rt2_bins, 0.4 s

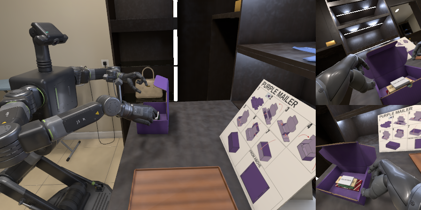R 543 -148 109, 4 76 -65, 100 -4 0, 34, tips 14 13 124, 15 81 125, 6 44 74, -10 41 66, -22 39 60. L 486 110 158, 66 -40 -63, -68 3 -73, 25, tips 15 -19 124, 15 -75 126, 7 -43 74, -10 -40 66, -22 -39 60. Base. Camera 664 -920 484, -9 92 -39, 100 8 -4

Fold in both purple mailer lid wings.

0 132 106 140 141 127 123 164 129 128 128 128 128 128 128 128 128 128 128 128 128 128 128 130 151 127 93 168 108 188 128 128 128 128 128 128 128 128 128 128 128 128 128 128 128 128 128 128
